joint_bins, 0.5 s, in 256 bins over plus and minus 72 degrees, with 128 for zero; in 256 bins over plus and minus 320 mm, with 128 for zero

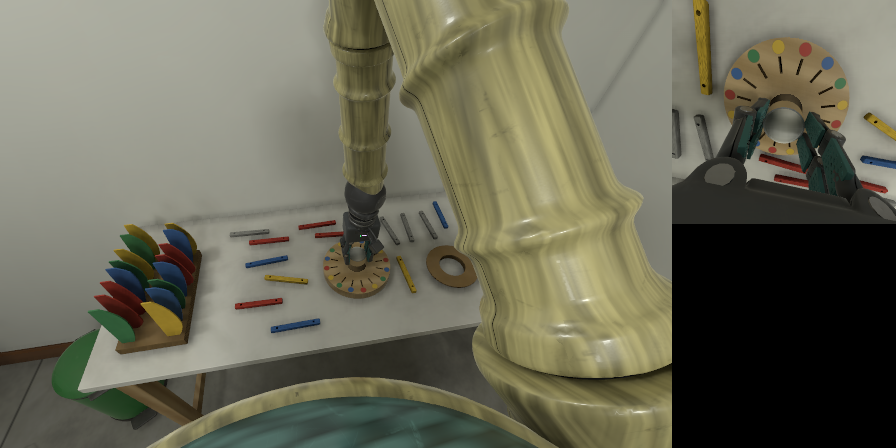R joints 135 -9 -4 125 60 -9 -50, 606 -210 76, 10 -1 -99, 10 99 0, 49. Torso joints 660. Base. Camera 128 -21 729, 66 -18 -73, -26 -97 0

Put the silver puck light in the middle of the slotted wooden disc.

127 129 129 128 128 129 128 89 128 128 128 128
